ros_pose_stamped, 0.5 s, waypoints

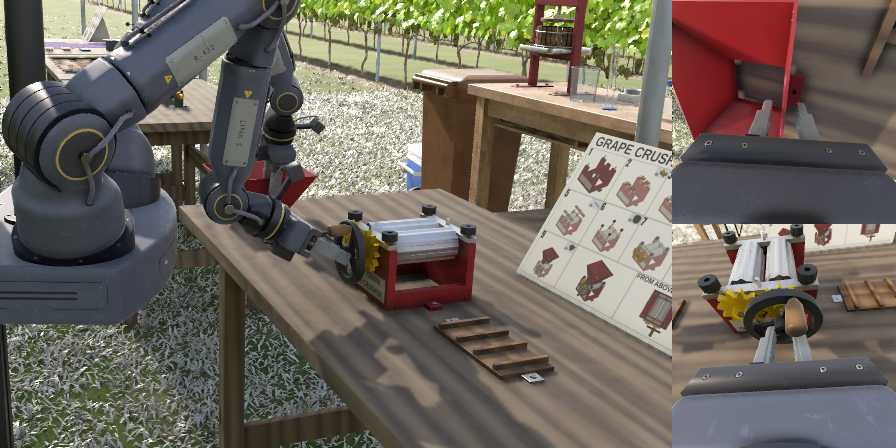R 440 46 89, 82 29 -49, 33 -94 0, 22. L 329 505 89, -11 32 -94, 31 -89 -34, 32. Base. Camera 324 -1292 519, 8 96 -27, 100 -7 4
right_pose: {position: {x: 0.4399, y: 0.0462, z: 0.0888}, orientation: {x: -0.852, y: -0.143, z: -0.497, w: 0.085}}
right_gripper: {position: 0.0218}
left_pose: {position: {x: 0.3286, y: 0.5051, z: 0.0888}, orientation: {x: -0.971, y: -0.163, z: 0.030, w: 0.170}}
left_gripper: {position: 0.0319}
base: {forward: 0.0000, left: 0.0000, turn_left: 0.000}

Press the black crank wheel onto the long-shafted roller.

right_pose: {position: {x: 0.4684, y: 0.0560, z: 0.0886}, orientation: {x: -0.851, y: -0.145, z: -0.499, w: 0.082}}
right_gripper: {position: 0.0000}
left_pose: {position: {x: 0.3267, y: 0.5044, z: 0.0897}, orientation: {x: -0.971, y: -0.164, z: 0.029, w: 0.170}}
base: {forward: -0.0007, left: -0.0003, turn_left: -0.001}
